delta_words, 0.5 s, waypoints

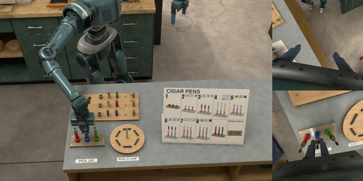R -276 1341 956, 0 100 0, 100 0 3, 16. L 225 1066 1539, 0 100 0, 58 0 81, 110. Base. Camera 1441, -1 74 68, 100 1 0

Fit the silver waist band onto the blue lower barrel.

R open 11 L right 0 B500500500
